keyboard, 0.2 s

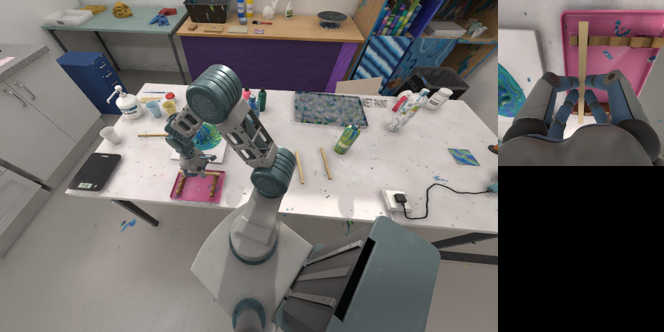R -239 719 453, 1 100 9, -76 7 -65, 16, tips 0 -16 157, 20 0 157, 0 20 157, -17 0 156. Base. Head -50 56. Camera 776, 0 83 56, 100 0 0

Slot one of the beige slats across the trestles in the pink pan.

> f7 x15
